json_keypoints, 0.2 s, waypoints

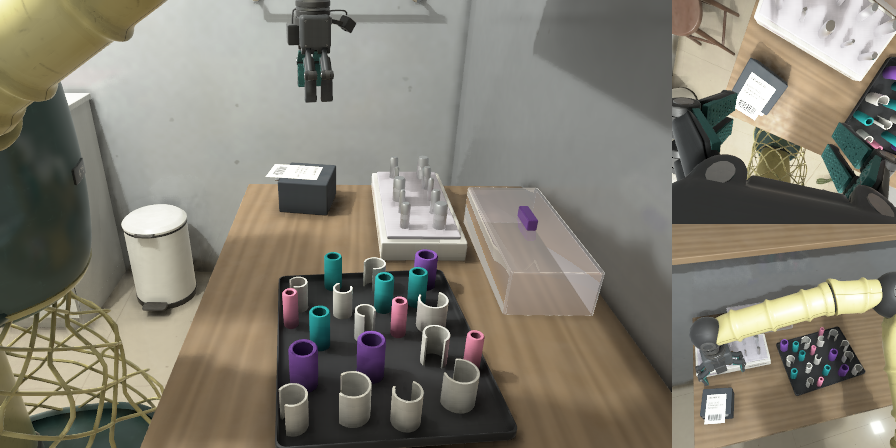R 622 133 270, 0 0 -100, 0 -100 0, 112. Base. Camera 488 -894 526, 15 87 -47, 99 -17 0
{"arm": {"points": [622.1, 132.6, 389.6, 622.2, 198.7, 269.6, 622.2, 66.8, 269.5]}, "base": [0.0, 0.0, 0.000]}

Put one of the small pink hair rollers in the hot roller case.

{"arm": {"points": [621.7, 123.4, 385.4, 621.8, 169.5, 265.4, 621.9, 77.6, 265.3]}}
